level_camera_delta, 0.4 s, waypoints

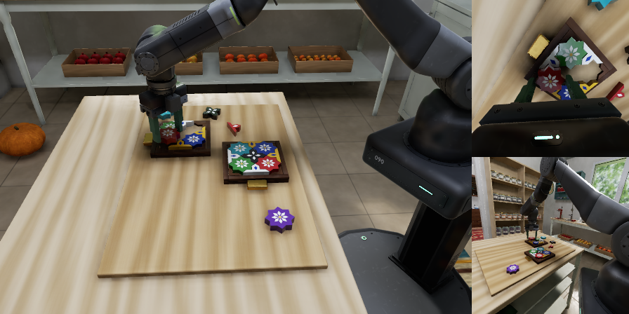R -169 503 777, 0 100 0, 66 0 75, 62. Base. Camera 566, 1 60 80, 100 -1 0

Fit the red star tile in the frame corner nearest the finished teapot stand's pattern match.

R500505498499499499490 B499499500
